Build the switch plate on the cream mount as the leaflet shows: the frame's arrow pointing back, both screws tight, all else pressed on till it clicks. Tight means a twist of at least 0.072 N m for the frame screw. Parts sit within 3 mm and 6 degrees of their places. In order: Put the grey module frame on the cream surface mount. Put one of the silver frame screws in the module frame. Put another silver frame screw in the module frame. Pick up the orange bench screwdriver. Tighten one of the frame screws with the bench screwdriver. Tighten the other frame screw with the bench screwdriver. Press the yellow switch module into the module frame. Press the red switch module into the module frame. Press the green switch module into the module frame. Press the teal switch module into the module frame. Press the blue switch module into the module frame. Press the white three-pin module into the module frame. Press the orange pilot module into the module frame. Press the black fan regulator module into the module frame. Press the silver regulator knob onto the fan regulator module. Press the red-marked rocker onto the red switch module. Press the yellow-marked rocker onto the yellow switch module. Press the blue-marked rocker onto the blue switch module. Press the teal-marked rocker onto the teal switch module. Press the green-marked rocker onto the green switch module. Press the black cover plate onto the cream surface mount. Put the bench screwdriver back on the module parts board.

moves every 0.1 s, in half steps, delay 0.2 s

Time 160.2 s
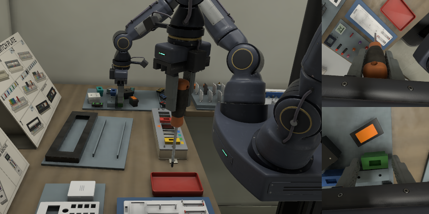C523 R466626558500600500507500400057e526517570 L511567406500600500573499569033e587490398

hold
R502500501500500500460
R502500501500500500460
R503498499500500500460
hold
R501498498500500500490
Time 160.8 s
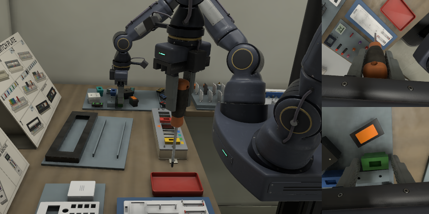C523 R467626558500600500507500400048e525517570 L511567406500600500573499569033e587490398

R500498500500500500490
R502498501500500500490
hold
R503486499
R503464499
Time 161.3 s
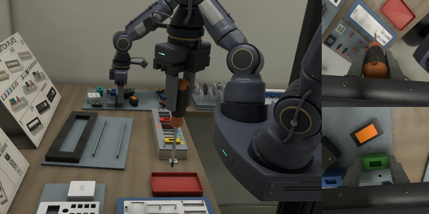C523 R467626558500600500507500400046e525517570 L511567406500600500573499569033e587490398

R506438492499508502500
R514418478500522500500
R529428456500534500500
R541456433500542500500
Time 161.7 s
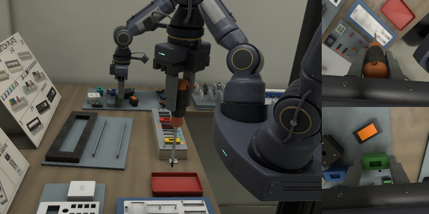C523 R467619558500600500505500400046e529513569 L511567406500600500573499569033e587490398

R551478416500548500500e524468471
R555492413498550499500
R557498412498550499500
R557500412500550500500
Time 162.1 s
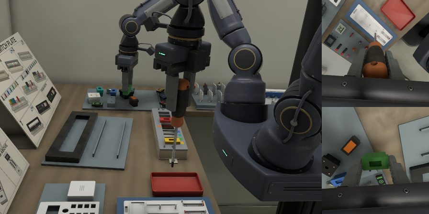C523 R475609545500600500476500403046e536504562 L511567405500600500573499569033e587490398

R556498409500550500500
R556498411498550499500
R557498414498550499500
R557498412500550500500
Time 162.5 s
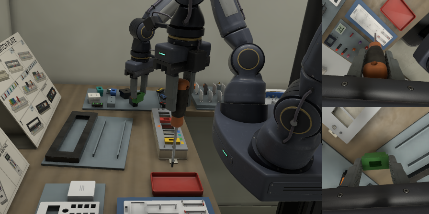C523 R486609525500600500442500419046e538499555 L511567405500600500573499569033e587490398

R556498411500550500500
R556500411498550499500
R557500414498550499500
R557500412500550500500e491496452
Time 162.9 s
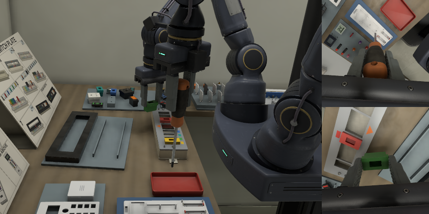C523 R498609506500600501417500445046e539496546 L511567405500600500573499569033e587490398

R553504416500546500500
R545512428498540499500
R535522448498530499500
R519530471
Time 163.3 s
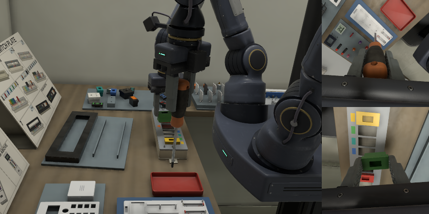C523 R509609488500600501403500477046e537495536 L511567405500600501573499569033e587490398

R509526489
R503512497
hold
hold
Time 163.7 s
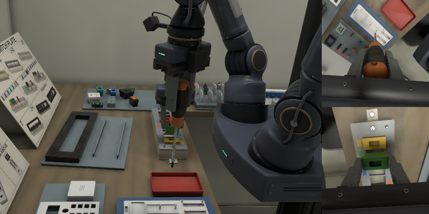C523 R514615480501600500400501490046e533496527 L511567405500600501573499569033e587490398

hold
hold
R501500503
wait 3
R502502501
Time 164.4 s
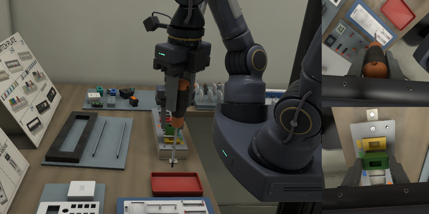C523 R514615480500600500400500490046e533496527 L511567405500600501573499569033e587490398

R502506501
R502508501
R502510501
R502510501
R502510501
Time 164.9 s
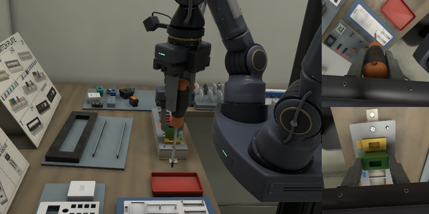C523 R514616480501600500401501490046e532497526 L511567405500600501573499569033e587490398

R502510501
R502512501499500502500
R502510501
R502510501
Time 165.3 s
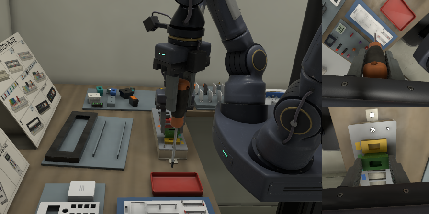C523 R514619480501600500400501490046e531498524 L511567405500600501573499569033e587490398

R501510498
R501510498
R501512498
R501514498
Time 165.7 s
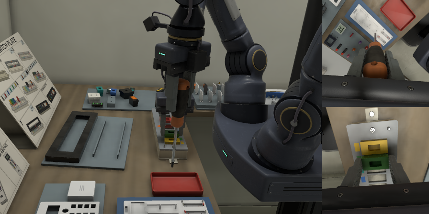C523 R514621480500600500400500490046e530498522 L511567405500600501573499569033e587490398

R501512498
R501514498
R501518498
R501520498
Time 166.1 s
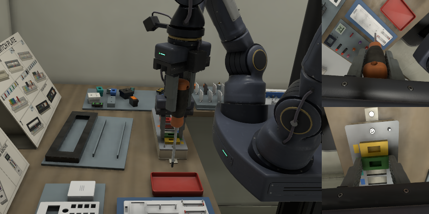C523 R514623480500600500400500490046e529499521 L511567405500600501573499569033e586490398

R503518499
R503522499
R500500500500500500500
hold
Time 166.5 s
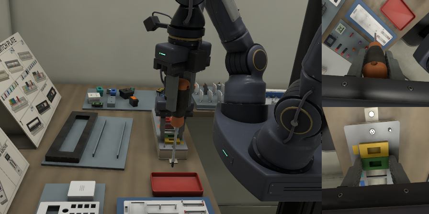C523 R514624480500600500400500490046e528500520 L511567405500600501573499569033e586490398

hold
hold
hold
hold
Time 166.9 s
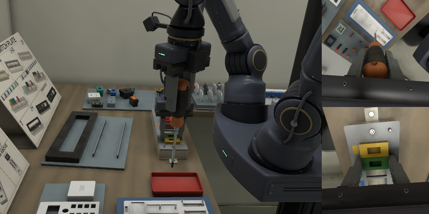C523 R514624480500600500400500490046e528500520 L511567405500600501573499569033e587490398

R501498498
R501496498
hold
hold
R501498498
R501500498498500499514
R501500498498500499511
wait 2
R502496501
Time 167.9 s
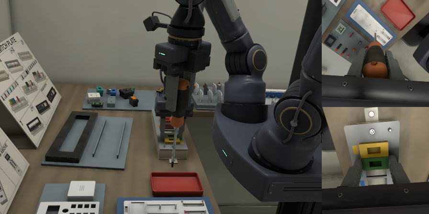C523 R514624480500600500400500490046e528500520 L511567405500600501573499569033e587490398

R499474506
R493452515499502502500
R475450541499514502500
R456462568500526500500
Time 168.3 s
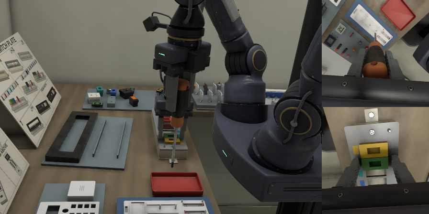C523 R514622480500600500400500490057e529499522 L511567405500600501573499569033e587490398

R446482581501532498500
R442494586500534500500
R441500587500534500500
R439498587502536501500
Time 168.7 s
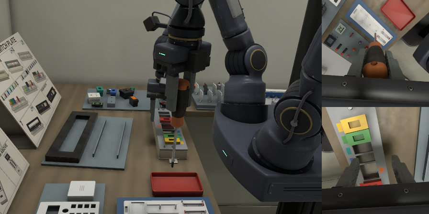C523 R506614492500600499400500506057e535496534 L511567405500600501573499569033e587490398

R439498587502536501500e492510536
R441500587500536500500
R440500589500536500500
R441500587502534501500
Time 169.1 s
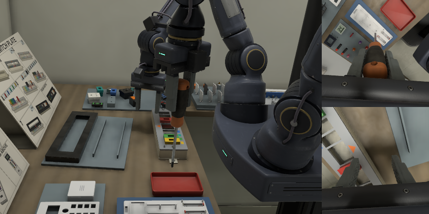C523 R492614511500600500405500532057e535497542 L511567405500600501573499569033e587490398

R441498587502534501500
R442498586501534503500
R442500586499534502500
R439500587500536500500
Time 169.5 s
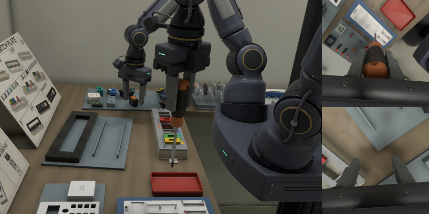C523 R479614530500600500417500555057e532500547 L511567405500600501573499569033e587490398

R442500586500536500500
R442498584502534501500
R441498587502534501500e468538523
R442498584502534501500
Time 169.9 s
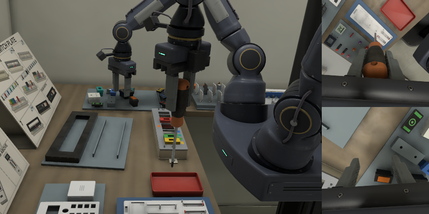C523 R466615548500600499434501575057e526505551 L511567405500600501573499569033e587490398

R442500586499536502500
R442500586499534502500
R447500579502528501500
R454500567502522501500
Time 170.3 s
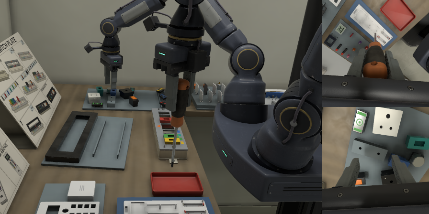C523 R454614567500600499455501589057e519514556 L511567405500600501573500569033e587490398

R467506549
R478510534500504500500
R488508517
hold
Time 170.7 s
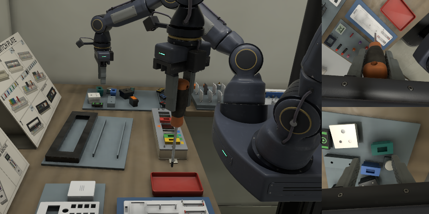C523 R444615581500600500470500595057e512525559 L511567406500600500573500569033e587490397

hold
hold
hold
hold
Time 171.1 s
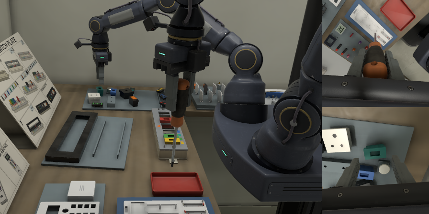C523 R442617584500600500470501596057e510528560 L511567406500600500573499569033e587490397

R503496497
hold
hold
hold
R500514500499498502500
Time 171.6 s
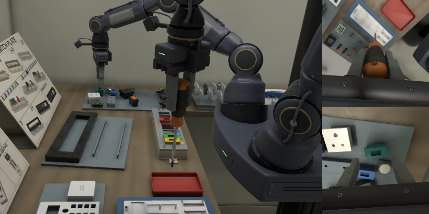C523 R442616583500600500470500596057e510527560 L511567406500600500573499569033e587490398

R500528500501496503500
R502536501
R502534501500498500500
R502528501
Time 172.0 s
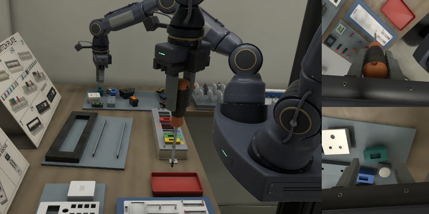C523 R442620583499600500469500595057e510528560 L511567406500600500573499569033e587490398

R500520500
R501512498
hold
hold
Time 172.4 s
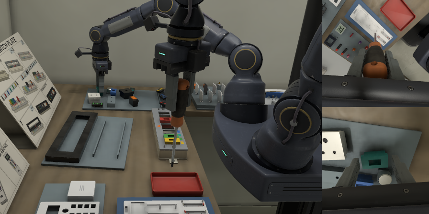C523 R442626584500600500468500595057e508532561 L511567406500600500573499569033e587490397

hold
R503496499500500500460
R503498499500500500460
R503498499500500500460
hold
R502498501500500500460
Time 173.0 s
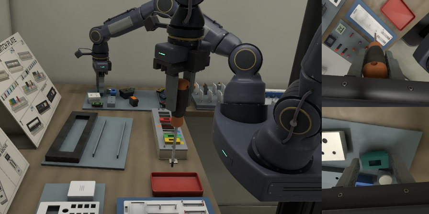C523 R442626583500600500468500595057e508532561 L511567406500600500573499569033e587490397

R500498500500500500490
R501498498500500500490
R503498499500500500490
R503484499
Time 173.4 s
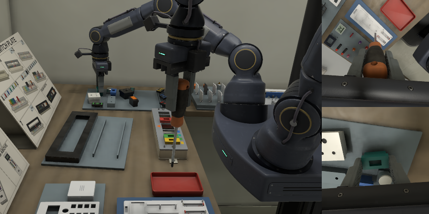C523 R442626584500600500468500595046e508532561 L511567406500600500573499569033e587490397

R503460499
R509434491502494501500
R520418476500484500500e533446495
R537426453500474500500
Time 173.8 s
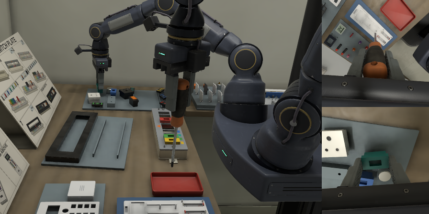C523 R442621583500600500468500595046e509530560 L511567406500600500573499569033e587490397

R554456430500468500500
R565482415500466500500
R565494413500466500500
R569498410500464500500
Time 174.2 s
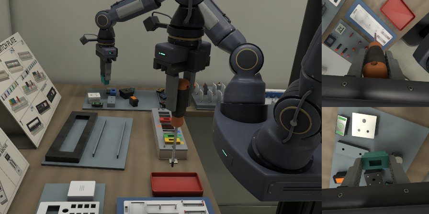C523 R450609572499600500450499587046e518516558 L511567406500600500573499569033e587490398

R567498414499466497500
R566498411499466497500
R565498413500466500500
R569498410500464500500e535474490
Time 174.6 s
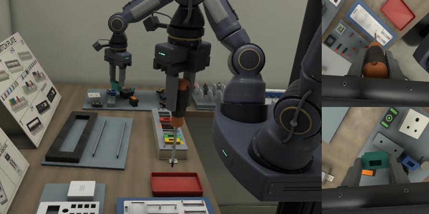C523 R464609553500600500430500571046e527505553 L511567405500600500573499569033e587490398

R568498412498466499500
R567500414498466499500
R565498413500466500500
R565498413500466500500
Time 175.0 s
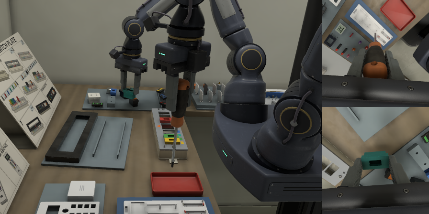C523 R478609534499600500414499550046e535499550 L511567405500600500573499569033e587490398

R569498410500464500500
R568500412498466499500
R568500412498466499500
R568500412501464498500
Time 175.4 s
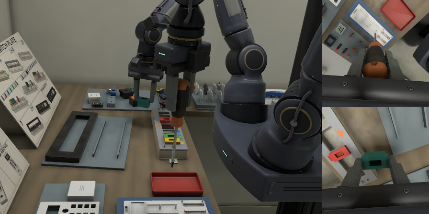C523 R492609515499600500404499526046e540496546 L511567405500600500573499569033e587490398

R568498412500464500500
R564504417498468499500
R555512431498476499500e480504467
R542524446499484497500e472508465
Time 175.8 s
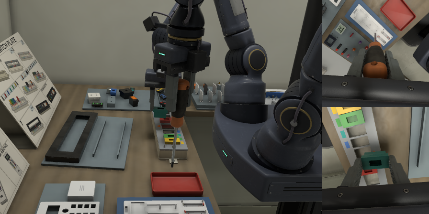C523 R506609496499600500400499501046e541494539 L511567405500600501573499569033e587490398

R524534471500492500500e471512467
R511530490
R503512497
hold
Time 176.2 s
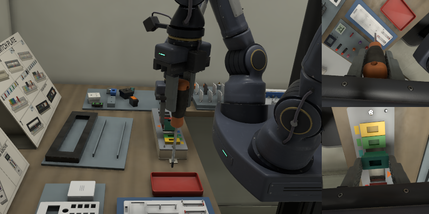C523 R514615487500600500400500490046e536495532 L511567405500600501573499569033e587490398

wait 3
R501500503
hold
R501500503
hold
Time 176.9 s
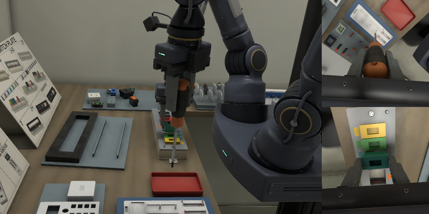C523 R514616487500600500400500491046e534496531 L511567405500600501573499569033e587490398

hold
R502500501
R501504503
R501508503
R502510501498500499500
R504510502
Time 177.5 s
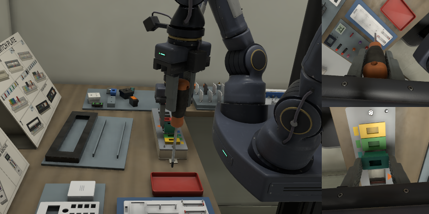C523 R513617487500600500400500490046e534496531 L511567405500600501573499569033e587490398

R503510503
R501510503
R500510500
R500510500
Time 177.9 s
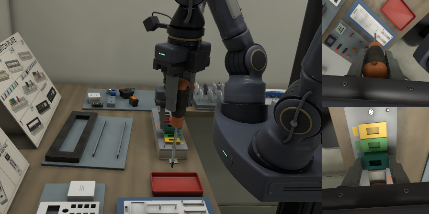C523 R514619487500600499400500490046e532497530 L511567405500600501573499569033e587490398

R502510501
R502510501
R503512499
R503514499
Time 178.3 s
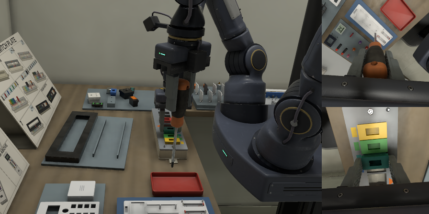C523 R513621487500600499400500491046e531498528 L511567405500600501573499569033e587490398

R502514501
R500512500
R503516499
R503518499
